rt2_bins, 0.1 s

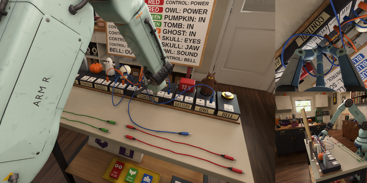R 585 -66 86, 70 21 -69, 61 32 72, 2, tips 0 -6 141, 10 3 143, -10 1 143. Base. Camera -41 -224 491, 77 30 -56, 36 -93 0

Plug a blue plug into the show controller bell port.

0 128 128 127 128 128 128 255 128 128 128 128 128 128 128 128 128 128 128 128
